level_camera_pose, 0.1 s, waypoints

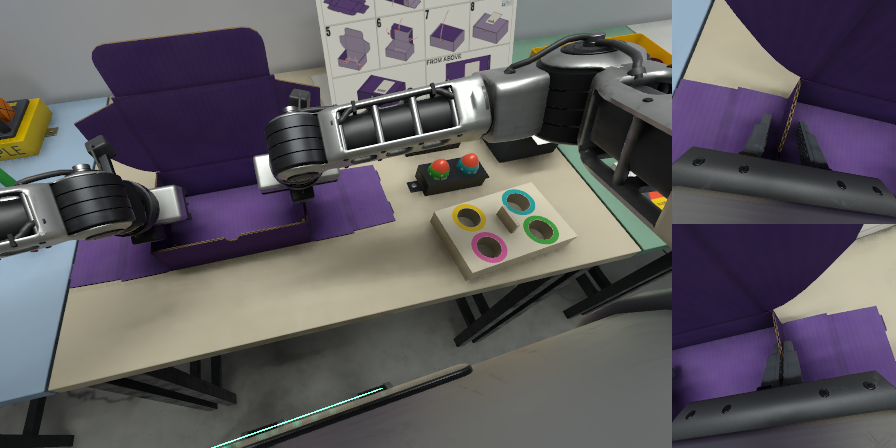R -66 433 364, -12 86 50, 97 0 23, 2. L -280 455 314, -13 84 53, 97 0 24, 36. Base. Head -17 57. Camera 476, 0 84 54, 100 0 0
R484608341488586550597500523002 L430614329487584553597500524036 B500500500 E500500

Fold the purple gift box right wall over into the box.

R483609341488586549597500523000 L430615329486583554597500524036 E504497
